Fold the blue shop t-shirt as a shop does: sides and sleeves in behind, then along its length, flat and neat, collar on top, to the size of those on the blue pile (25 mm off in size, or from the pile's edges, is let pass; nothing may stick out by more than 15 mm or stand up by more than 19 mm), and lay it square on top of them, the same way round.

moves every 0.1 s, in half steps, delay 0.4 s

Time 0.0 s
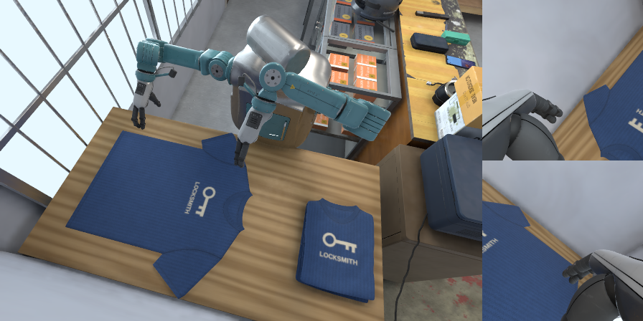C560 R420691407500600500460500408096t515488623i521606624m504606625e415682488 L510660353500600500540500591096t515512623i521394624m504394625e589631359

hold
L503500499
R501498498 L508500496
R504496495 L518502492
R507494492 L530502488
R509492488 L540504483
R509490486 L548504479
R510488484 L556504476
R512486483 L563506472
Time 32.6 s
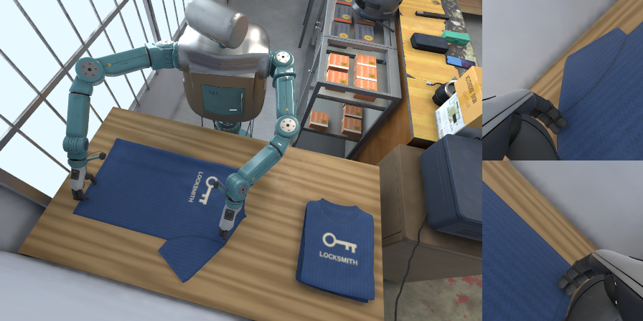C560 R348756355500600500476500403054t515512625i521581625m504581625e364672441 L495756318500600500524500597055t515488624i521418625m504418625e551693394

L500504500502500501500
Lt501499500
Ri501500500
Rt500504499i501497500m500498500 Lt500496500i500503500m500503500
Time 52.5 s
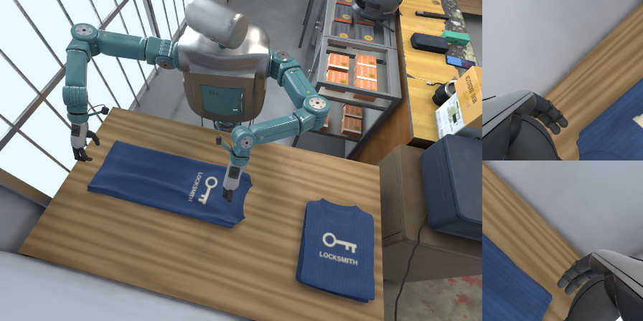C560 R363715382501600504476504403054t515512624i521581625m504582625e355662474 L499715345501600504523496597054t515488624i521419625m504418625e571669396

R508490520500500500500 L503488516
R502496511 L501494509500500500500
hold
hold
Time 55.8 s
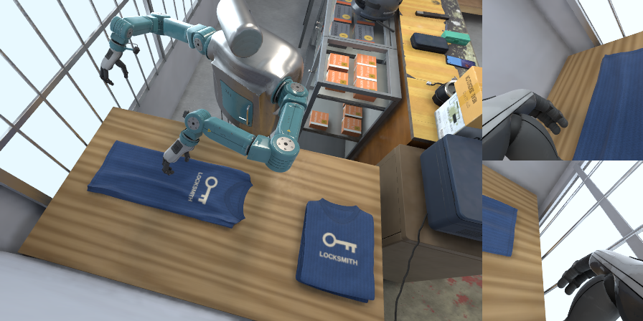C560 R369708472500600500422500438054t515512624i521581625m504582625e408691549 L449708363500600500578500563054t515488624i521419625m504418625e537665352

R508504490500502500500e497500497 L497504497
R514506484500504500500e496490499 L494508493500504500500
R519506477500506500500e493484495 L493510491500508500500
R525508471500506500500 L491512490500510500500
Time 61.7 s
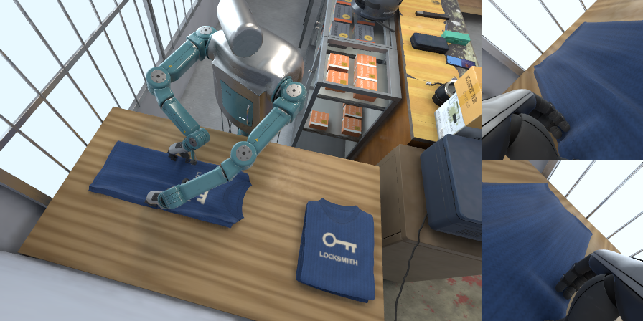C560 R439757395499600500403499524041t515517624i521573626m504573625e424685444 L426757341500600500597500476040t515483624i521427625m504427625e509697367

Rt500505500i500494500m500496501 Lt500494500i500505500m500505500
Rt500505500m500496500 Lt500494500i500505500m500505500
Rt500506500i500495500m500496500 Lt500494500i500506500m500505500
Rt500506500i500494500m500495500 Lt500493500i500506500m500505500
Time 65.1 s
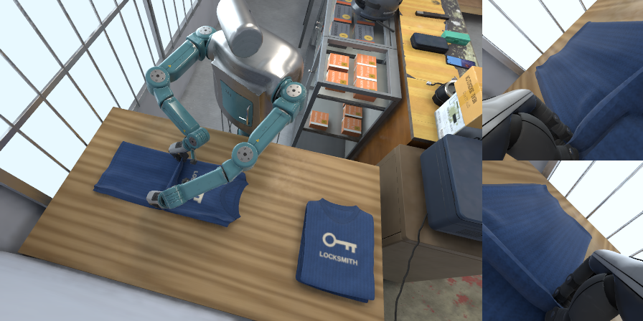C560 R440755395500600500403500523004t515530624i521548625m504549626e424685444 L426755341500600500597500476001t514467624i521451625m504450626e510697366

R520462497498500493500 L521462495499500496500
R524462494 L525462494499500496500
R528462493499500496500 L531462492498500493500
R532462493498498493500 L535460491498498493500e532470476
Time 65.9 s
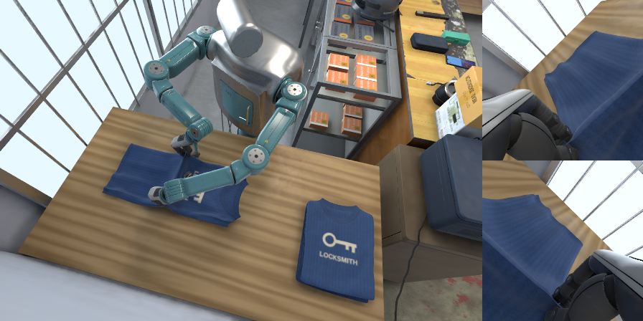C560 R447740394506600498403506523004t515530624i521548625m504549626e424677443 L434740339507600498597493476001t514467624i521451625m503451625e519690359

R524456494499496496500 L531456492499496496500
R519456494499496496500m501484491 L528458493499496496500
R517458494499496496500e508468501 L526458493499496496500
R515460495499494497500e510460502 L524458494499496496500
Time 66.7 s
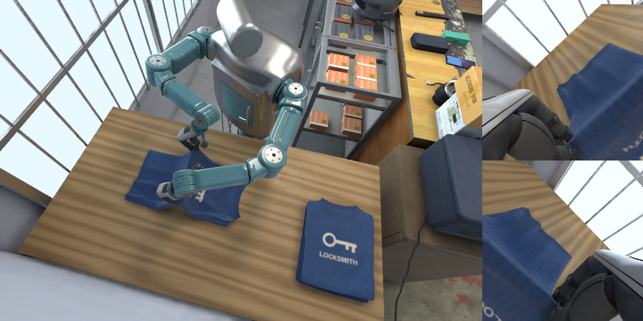C560 R458722391515599498403515518003t515530625i521548625m504549626e429668441 L448722335514599497597485482001t514467624i521451625m503451625e531679352

R505476498501496498500e509472503 L512476496
R504480499e506472507 L509480499501498498500
R503486499 L506486500
R501490498 L503492499
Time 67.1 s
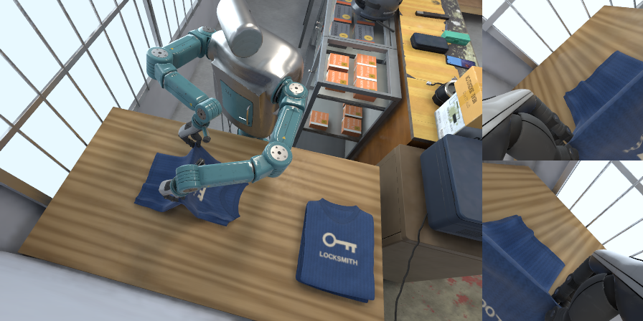C560 R461715390516599497403516515003t515530625i521548625m505549626e431661442 L452715334516599498597484485001t514467624i521451625m503451625e534675351

L501496498
hold
hold
L500500500
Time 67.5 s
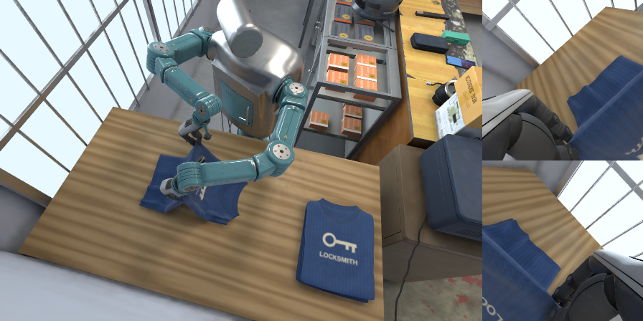C560 R462711390517599498402517514003t515530625i521548625m505549626e433656443 L454711334517599498598483486001t514467624i521451625m503451625e535673351

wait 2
R500498500500498500500 L500498500498498499500
R500496500
R500492500 L502494501
R500488500 L503488499
R500484500 L503482499
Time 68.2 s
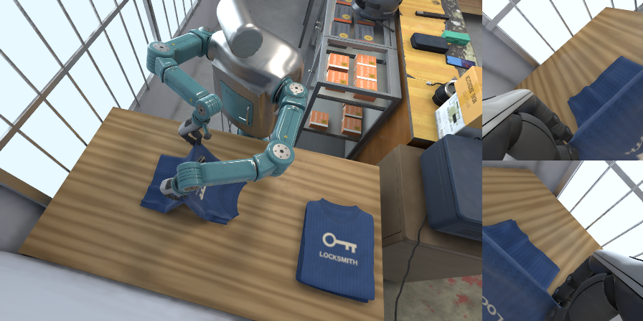C560 R462711389517599498402517514003t515530625i521548625m505549626e433655443 L454711334517599498597483486001t514467624i521451625m503451625e535673351

R500480500500498500500 L503478499500498500500
R498476499500496500500e504478508 L503474499
R498472499t505543479e506468513 L504472499500496500500
R498468499500498500500e509468512 L504468499e501480503
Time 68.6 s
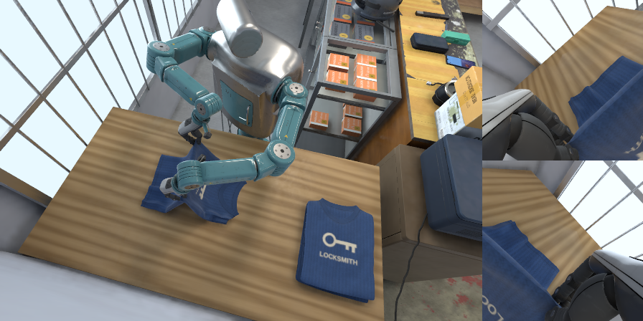C560 R462709389517599498402517513003t515530625i521548625m505549626e433655443 L454709333517598497598482487001t514467624i521451625m503451625e535672351

R498466499500496500500 L505466498500496500500e503480503
R498460499500496500500 L505460498500496500500e502478505
R497458501500496500500 L506460500500496500500e501478504
R496456499500494500500e507476509 L506458500500496500500
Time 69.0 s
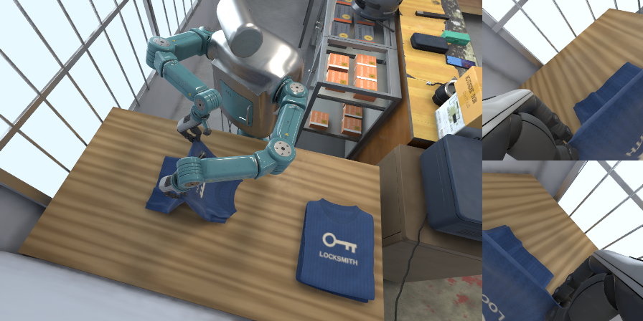C560 R461704389517599498402517511003t515530625i521548625m505549626e434650444 L455704333517598498598483489001t514467624i521451625m503451625e535669351

R496456501500494500500e511464517 L506456500500494500500
R496454501500494500500e511466517 L509452499500492500500
R494452500500492500500e506472517 L509452499501492498500
R494452500500490500500 L511450500501492498500
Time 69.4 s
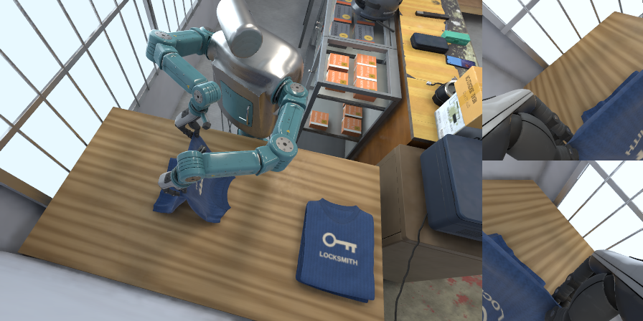C560 R461696389517599499402517509003t515530625i521548625m505548626e435646446 L456696333517599498598483491001t514467624i521451625m503451625e535665352

R493452502500490500500 L512452502500490500500
R492452504500490500500e510468521 L514452503500488500500
R492452504498488499500e508466524 L518452504500488500500
R492452505498486499500e503474520 L519452507500486500500
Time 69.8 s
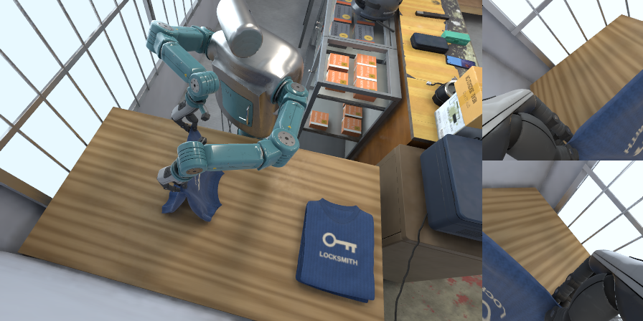C560 R460686389517599500402517504003t515530625i521548625m505548626e437639449 L458686333517598499598483496001t514467624i521451625m503451625e535659354

R491454507500484500500 L523454508500484500500
R493456508500482500500 L526458510500482500500
R495460509499482502500e501480520 L531460514500482500500
R494462511499480502500e504474525 L534462519500480500500
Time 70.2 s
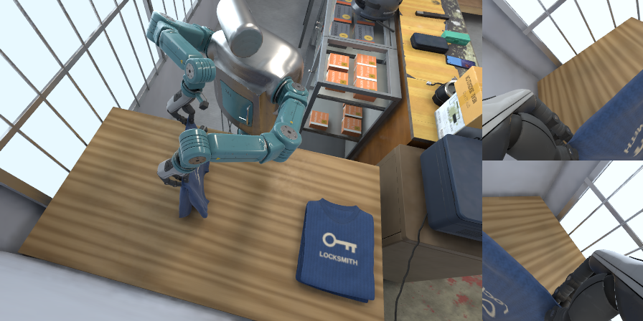C560 R458676390517598501402517496003t516530625i521548625m505548626e439633453 L461676333517598501598483504001t514467624i521451625m503450625e536654355

R496466511499480502500e501476526 L537466522500480500500
R498470512499478502500e496484522 L538470524499478502500
R499474515499478502500 L540474525499478502500
R501476515500478500500 L541478528502480501500
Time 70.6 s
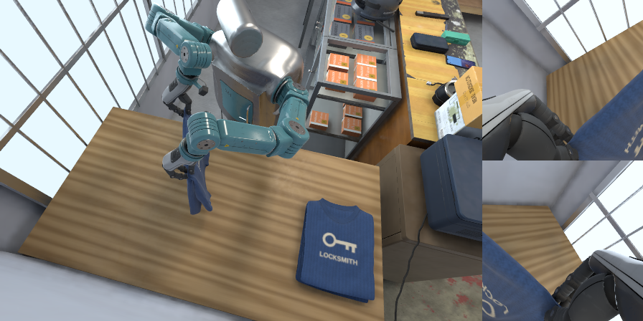C560 R457667391517599503403517483003t516530625i521548625m505548626e438629457 L466666336517599503597483517001t514467624i521451625m503450626e541650356

R503480516500480500500t504543479 L540480531502480501500
R505484517499482502500 L539484533500480500500
R505488517499482502500 L537486533499482502500
R505490517500482500500 L535490532500484500500e534488506
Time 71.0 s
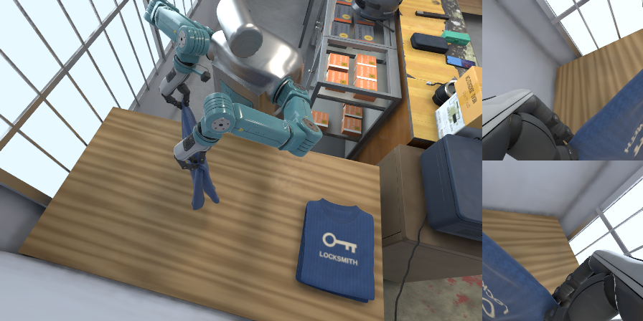C560 R456660394515599505407516468003t516530625i521548625m505548626e438626462 L475660341515599505593484532001t514467624i521451625m503450626e549647355

R505494517500484500500 L531494533500484500500
R505496517500486500500 L529494532500486500500
R505498517500486500500 L528496529500486500500
R505498515500488500500 L526498527500488500500
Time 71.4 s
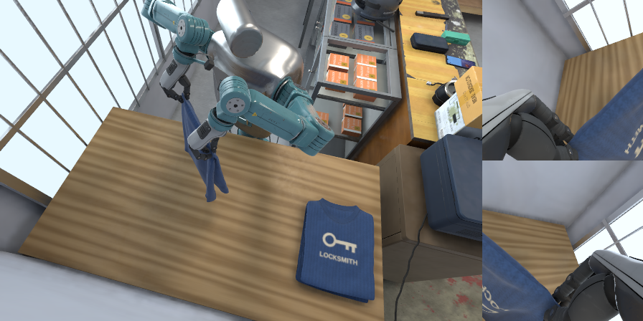C560 R457656398513599507412515455003t517530625i522549625m505548626e435624466 L483656348513599507588485545001t514467624i521451625m503450626e557646356

R506498513499490502500 L522498527500490500500
R506498513499490502500 L521498525500490500500
R504498512500490500500 L518498521500490500500
R503500510500492500500 L515500518502492501500
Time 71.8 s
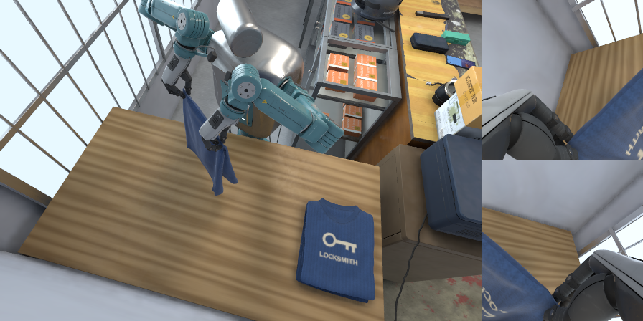C560 R458655401512599508418515445003t517530625i522549625m505548626e432624469 L489655354512599508582486555001t514467624i521451625m503450626e564644357

R502500505500494500500 L512500515
R503498503 L509500510500496500500
R503500503500498500500 L506498507
R501500503 L503498503
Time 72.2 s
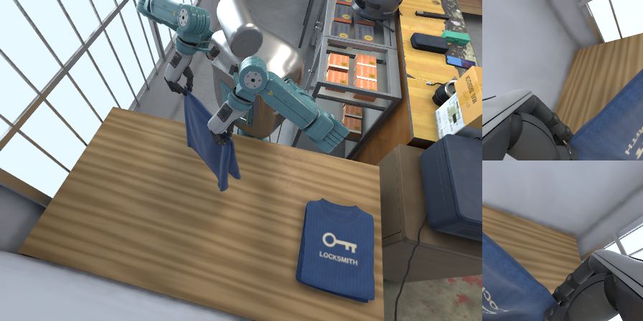C560 R459655404511599509422514439003t518530625i522549625m505547626e430624471 L494655360511599508578486561001t513467624i521451625m503450626e567644357

hold
hold
hold
hold
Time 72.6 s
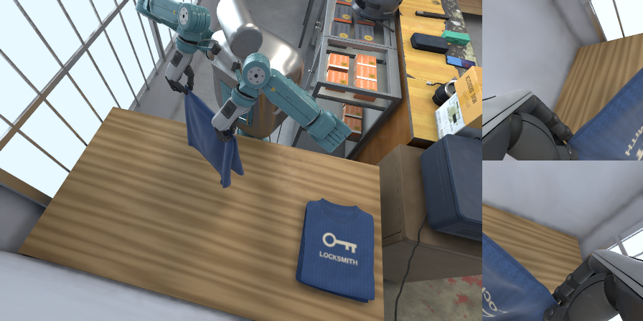C560 R460655405510599509424514436003t518530625i522549625m505547626e429624472 L496655362511599509576486564001t513467624i521451625m503450626e568644358

hold
hold
hold
L500500500
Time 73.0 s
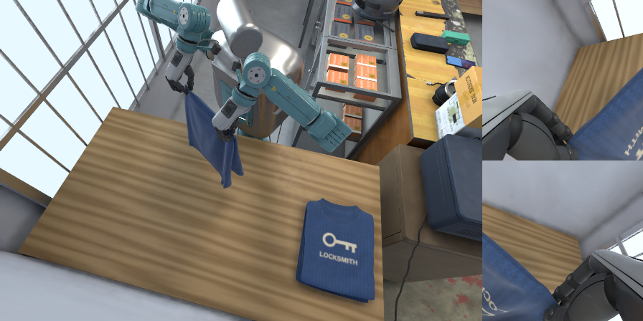C560 R460655405510599509424514436003t518530625i522549625m505547626e429624472 L496655362511599509576486564001t513467624i521451625m503450626e568644358

hold
hold
hold
hold
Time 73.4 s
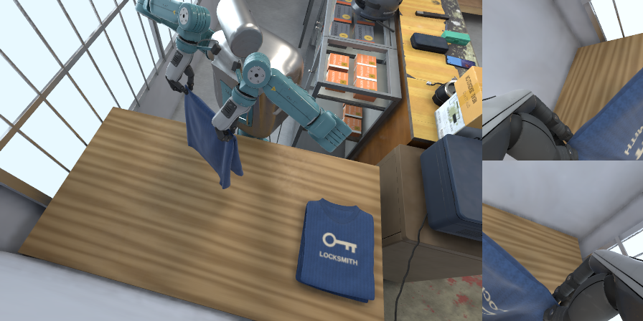C560 R460655405510599509424514436003t518530625i522549625m505547626e429624472 L496655362511599509576486564001t513467624i521451625m503450626e568644358

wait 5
B500504504
B499512514
B498523526
B497535538
B497545549
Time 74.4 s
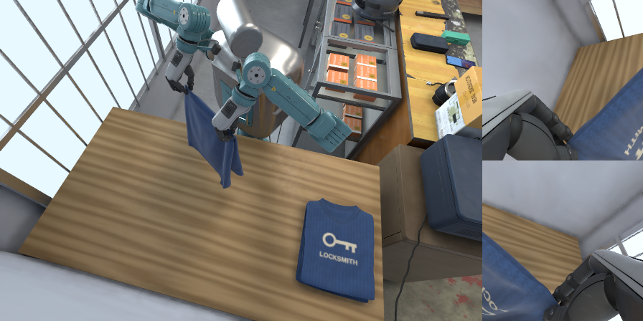C560 R460655405510599509424514436003t518530625i522549625m505547626e429624472 L496655362511599509576486564001t513467624i521451625m503450626e568644358

B495552557
B494558564
B493562568
B493564571
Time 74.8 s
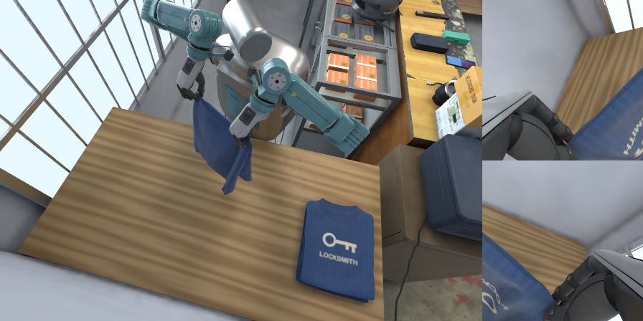C560 R472655395510599509429514431003t518530625i522549625m505547625e437624459 L512655355510599510571486569001t513467624i521451625m503450626e585644355

B493564571
B493562569
B493558565
B494553559
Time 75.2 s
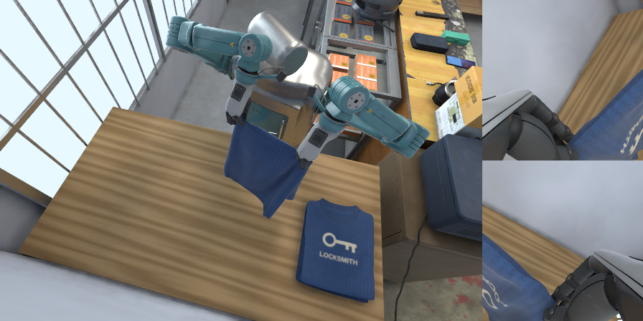C560 R511655371508599511444514419003t518531625i522549625m505547625e464624428 L557655339508599512556486581001t513467624i521451625m503450626e628644354

B496545550
B497536540
B498526530
B499515518
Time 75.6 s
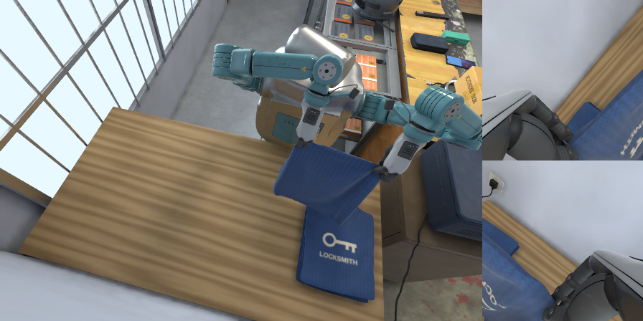C560 R558655354505599513462514408002t519531625i522549625m505547625e500624400 L610655333505599513538486591001t513467624i521451625m503450626e676644363

hold
hold
hold
hold
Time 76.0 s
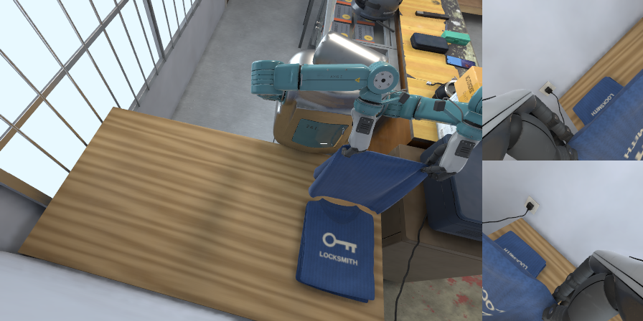C560 R588655349503599513474514404002t519531625i522549625m505546625e524624387 L642655335503599514526486596001t513467624i521451625m503450626e704644373

hold
R500500500
hold
hold
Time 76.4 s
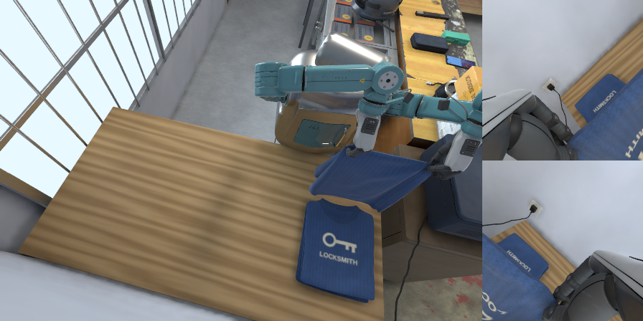C560 R589655349503599513475514404002t519531625i522549625m505546625e526624386 L643655335504599514525486596001t513467624i521451625m503450626e705644374

hold
hold
hold
hold
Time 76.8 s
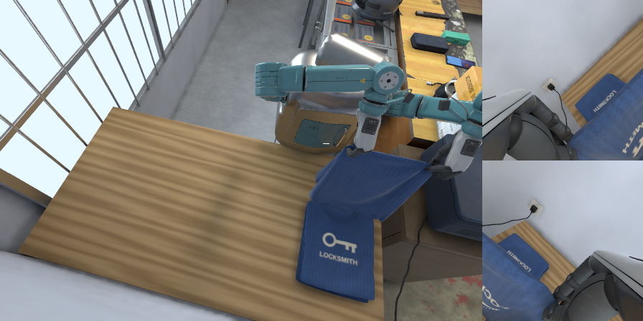C560 R589655349503599513475514404002t519531625i522549625m505546625e526624386 L644655335503599514525486596001t513467624i521451625m503450626e706644374

hold
hold
hold
hold
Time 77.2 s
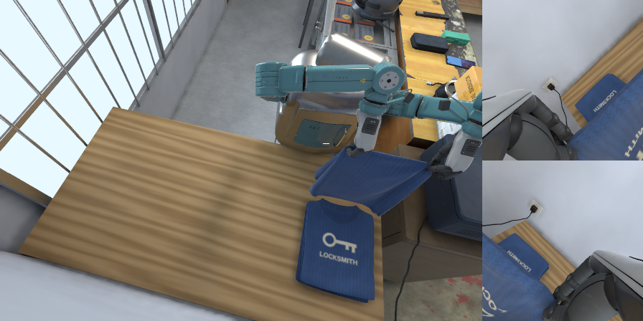C560 R589655349503599513475514404002t520531625i522549625m505546625e526624386 L644655335503599514525486596001t513467624i521451625m503450626e706644374

hold
hold
hold
hold
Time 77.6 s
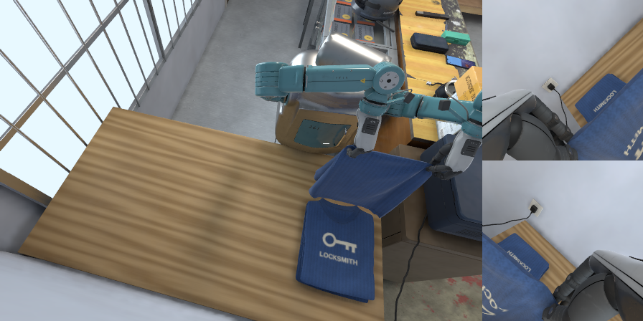C560 R589655349503599513475514404002t520531625i522549625m505546625e526624386 L644655335503599514525486596001t513467624i521451625m503450626e706644374

hold
hold
hold
hold
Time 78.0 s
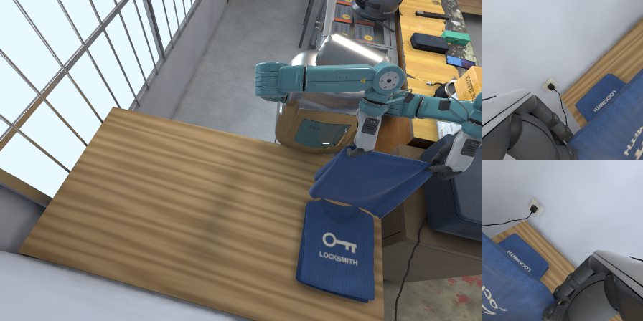C560 R589655349503599513475514404002t520531625i522549625m505546625e526624386 L644655335503599514525486596001t513467624i521451625m503450626e706644374

hold
hold
hold
hold
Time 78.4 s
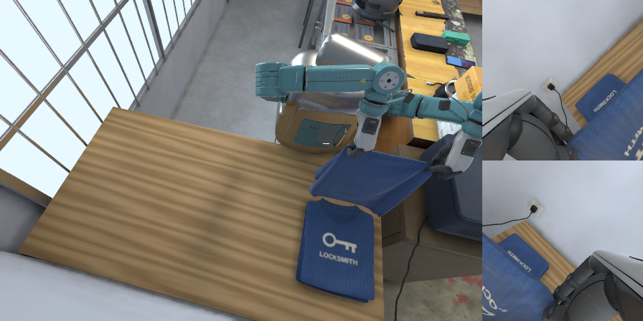C560 R589655349503599513475514404002t520531625i522549625m505546625e526624386 L644655335503599514525486596001t513467624i521451625m503450626e706644374

hold
R499502502499500497500 L501502503501498503500
R501502504498500493500 L502502505502498507500
R502502507499500491500 L504502506501498509500
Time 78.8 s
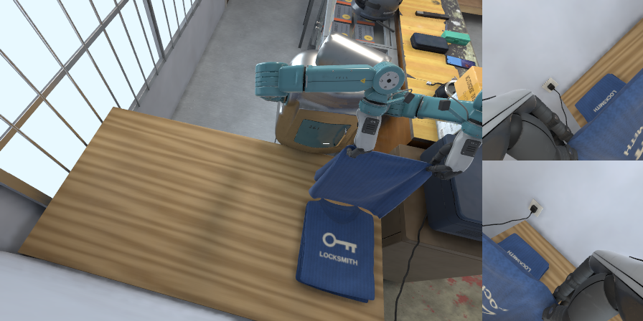C560 R589655349503599513475514404002t520531625i522549625m505546625e526624386 L644655335503599514525486596001t513467624i521451625m503450626e706644374

R501504509499502491500 L506504507503500510500
R501506509498502489500 L507506509503498510500
R503506510496502488500 L507506509504498512500
R502504511497502486500 L507504511503498514500
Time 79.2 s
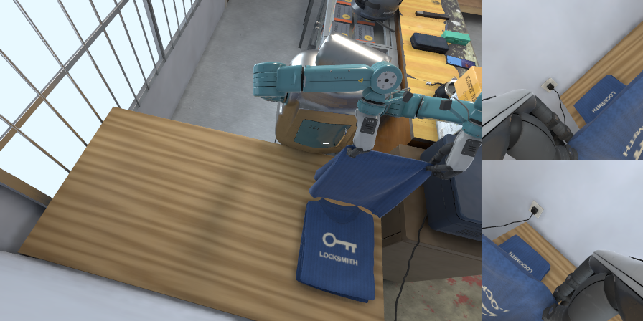C560 R589655350506599513476514404002t520531625i522549625m505546625e524624386 L644655336500599514524486596001t513467624i521451625m503450626e707644374

R502504511497500486500 L507506509503498514500
R500506511498500487500 L507506509504498512500
R501506509498502489500 L507506509504498512500
R501504509498502489500 L507504509502498511500
